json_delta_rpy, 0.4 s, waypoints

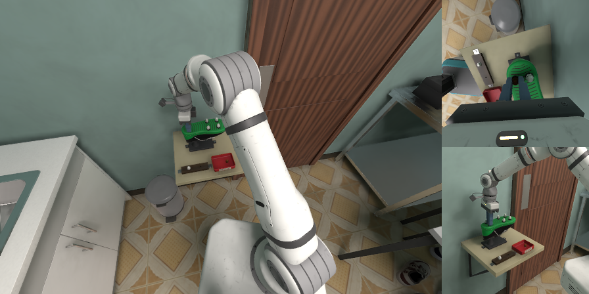R 540 397 157, 0 0 -100, 98 20 0, 13. Camera -2 161 749, 60 9 -79, 15 -99 0

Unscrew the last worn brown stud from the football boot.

{"arm": {"position": {"x": 0.1, "y": 0.1, "z": 0.7}, "rotation": {"roll": 0.4, "pitch": 0.3, "yaw": 52.5}, "grip": 0.06}}
